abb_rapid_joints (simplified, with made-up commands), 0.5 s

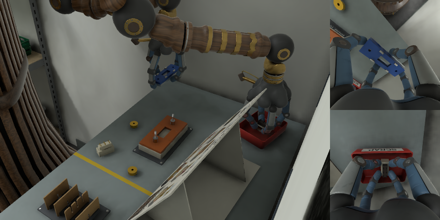R joints -7 31 19 53 -9 -79 6, 764 -282 831, 6 0 -100, 96 -26 6, 33, tips 0 -27 178, 26 1 178, 0 26 178, -26 -1 178. L joints -13 4 -22 101 1 -105 -9, 480 -30 911, 0 1 -100, -71 71 1, 43, tips 0 31 179, 78 0 179, 0 -31 179, -77 0 179. Torso joints 597. Base. Camera 246 -990 1485, 19 78 -60, 97 -22 2
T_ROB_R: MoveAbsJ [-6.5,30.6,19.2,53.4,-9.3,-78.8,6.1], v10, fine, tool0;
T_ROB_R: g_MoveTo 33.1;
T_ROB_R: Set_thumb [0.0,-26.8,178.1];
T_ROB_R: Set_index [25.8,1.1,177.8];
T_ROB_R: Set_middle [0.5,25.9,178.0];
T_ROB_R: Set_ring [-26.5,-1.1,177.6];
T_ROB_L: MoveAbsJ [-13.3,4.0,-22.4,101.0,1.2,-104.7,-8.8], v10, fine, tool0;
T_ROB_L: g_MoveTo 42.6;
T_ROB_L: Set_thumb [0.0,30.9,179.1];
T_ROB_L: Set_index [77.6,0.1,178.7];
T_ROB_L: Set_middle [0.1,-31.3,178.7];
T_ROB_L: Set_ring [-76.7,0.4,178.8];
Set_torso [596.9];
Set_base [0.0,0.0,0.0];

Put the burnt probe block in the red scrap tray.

T_ROB_R: MoveAbsJ [-6.6,30.5,19.2,53.5,-9.3,-78.8,6.1], v10, fine, tool0;
T_ROB_R: g_MoveTo 38.4;
T_ROB_R: Set_thumb [0.0,-30.1,178.3];
T_ROB_R: Set_index [29.0,1.0,178.2];
T_ROB_R: Set_middle [0.2,29.0,178.6];
T_ROB_R: Set_ring [-29.9,-1.2,178.0];
T_ROB_L: MoveAbsJ [-13.3,4.0,-22.4,101.1,1.2,-104.8,-8.8], v10, fine, tool0;
T_ROB_L: g_MoveTo 27.6;
T_ROB_L: Set_thumb [0.0,19.4,174.5];
T_ROB_L: Set_index [61.6,2.2,177.7];
T_ROB_L: Set_middle [0.2,-16.6,172.3];
T_ROB_L: Set_ring [-61.7,2.6,177.8];
